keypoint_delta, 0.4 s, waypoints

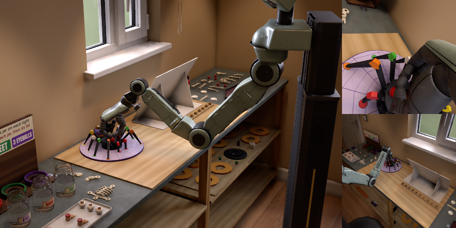R -255 907 1978, -1 100 0, -100 -1 -8, 0, tips 22 48 128, 25 63 131, 8 52 89, -14 48 79. Base. Camera 979, 0 37 93, 100 -1 0

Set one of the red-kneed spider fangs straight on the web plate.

R500488500504500501495500500t504523485i505477484m500500493r500500494
